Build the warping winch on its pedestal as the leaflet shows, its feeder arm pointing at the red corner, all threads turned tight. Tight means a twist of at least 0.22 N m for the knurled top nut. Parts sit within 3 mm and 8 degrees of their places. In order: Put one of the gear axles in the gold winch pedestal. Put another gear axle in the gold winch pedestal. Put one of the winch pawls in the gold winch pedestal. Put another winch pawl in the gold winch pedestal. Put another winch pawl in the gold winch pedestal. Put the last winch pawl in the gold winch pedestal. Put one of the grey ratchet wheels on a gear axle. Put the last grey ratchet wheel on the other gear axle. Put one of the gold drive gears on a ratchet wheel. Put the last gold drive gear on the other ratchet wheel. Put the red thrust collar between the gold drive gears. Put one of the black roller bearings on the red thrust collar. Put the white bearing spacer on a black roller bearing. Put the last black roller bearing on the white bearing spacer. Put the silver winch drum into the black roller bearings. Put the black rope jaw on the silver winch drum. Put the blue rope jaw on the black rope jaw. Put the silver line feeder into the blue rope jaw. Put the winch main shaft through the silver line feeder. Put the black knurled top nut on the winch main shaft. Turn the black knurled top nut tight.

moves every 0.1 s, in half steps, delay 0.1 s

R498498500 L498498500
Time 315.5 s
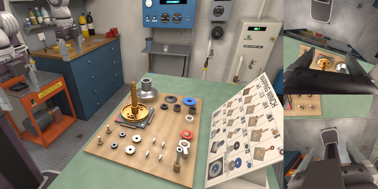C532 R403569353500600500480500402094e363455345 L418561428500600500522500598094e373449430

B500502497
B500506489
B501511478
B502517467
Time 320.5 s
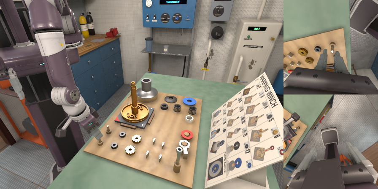C532 R389569350500600500414500449094e356455375 L449623365520596519432500573024e430502377

L499498501
hold
hold
L496514504
L493530507
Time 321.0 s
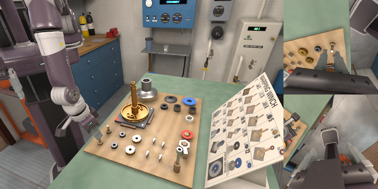C532 R389569350500600500414500449094e356455375 L449623365520596519432500573024e430502377

L496532507
L499522501
L499512501
L499506501
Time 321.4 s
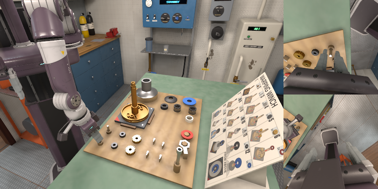C532 R389569350500600500414500449094e356455375 L448629366520596519432500573024e430507376

hold
hold
hold
L499498501500500500476
hold
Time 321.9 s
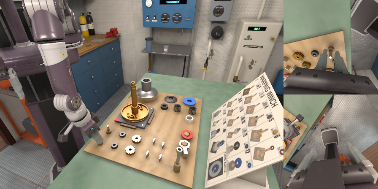C532 R389569350500600500414500449094e356455375 L448630366520596519432500573024e430508376

hold
hold
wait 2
L499476501
L502456504
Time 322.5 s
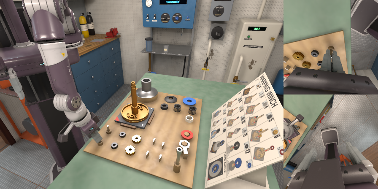C532 R389569350500600500414500449094e356455375 L448630365520596519432500573008e430508376

L512446517
L528450534
L547466552
L563482567
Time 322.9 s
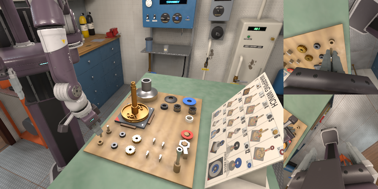C532 R389569350500600500414500449094e356455375 L451620368520596518432500573008e432498380

L571492574
L572492578
L571492577
L569492575
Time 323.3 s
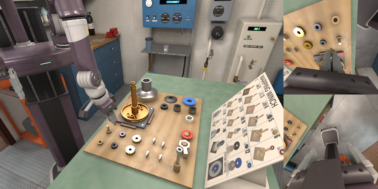C532 R389569350500600500414500449094e356455375 L465618383519597518432500573008e443495390

L566492573
L562494566
L543508545e532510527
L521518522e520520508
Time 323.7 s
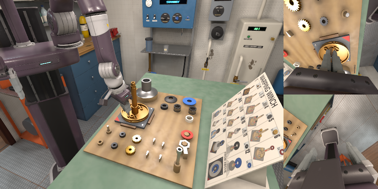C532 R389569350500600500414500449094e356455375 L479617397519597518432500573008e454494401

L506514505e508518497
L499504501500500497500
hold
hold
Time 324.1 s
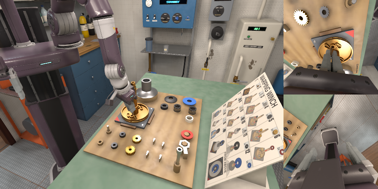C532 R390569350500600500414500449094e356455375 L482620400520596518432500573008e456496402

hold
L496502502
L493504502
L490506502
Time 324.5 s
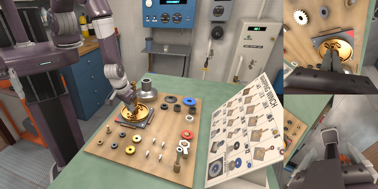C532 R389569350500600500414500449094e356455375 L482620400520596518432501573008e456497402

L492506503
L494508503
L497508500
L497510500
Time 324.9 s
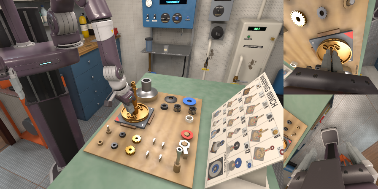C532 R389569350500600500414500449094e356455375 L481622401520596518432501573008e455498402

L499510501
hold
L497500500
hold
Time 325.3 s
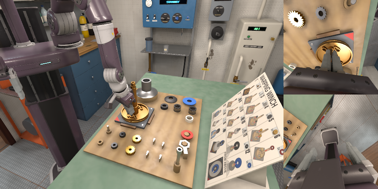C532 R389569350500600500414500449094e356455375 L481624401520596518432500573008e456500402

hold
L499498501500500500510
hold
hold
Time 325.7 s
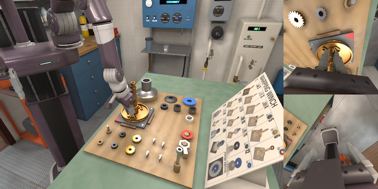C532 R389569350500600500414500449094e356455375 L481624400520596518432500573018e456500402

hold
L497494500
L497476500
L490458496500498500506
L468464479500496500500
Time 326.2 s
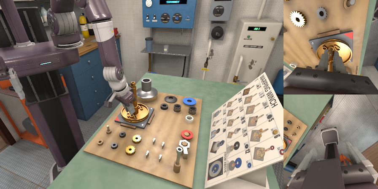C532 R390569350500600500414500449094e356455375 L481621400520596518432501573018e455499402

L442482460500492500500
L423498445501488501500
L416506438501488501500
L416510438499488501500
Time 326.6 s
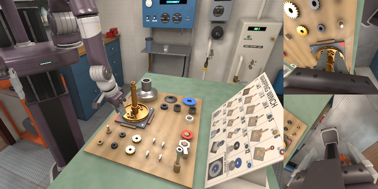C532 R389569350500600500414500449094e356455375 L469618391519596520427500568024e448494396

L422512446499490501500
L446520467499492501500e470520461
L472526483e489526474
L490520493e498518487
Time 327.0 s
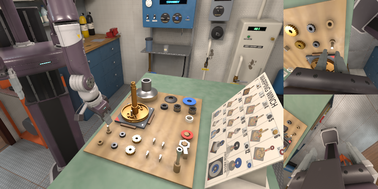C532 R389569350500600500414500449094e356455375 L455621382518596522423500563024e438497386

Le501508496
hold
L497498503
L497502503
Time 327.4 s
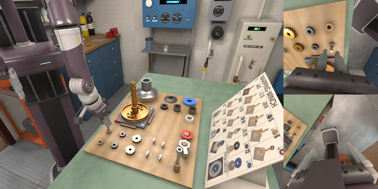C532 R389569350500600500414500449094e356455375 L455623381517596521423500563024e437499385

L497514503
L497528503
L497528503
L499522501
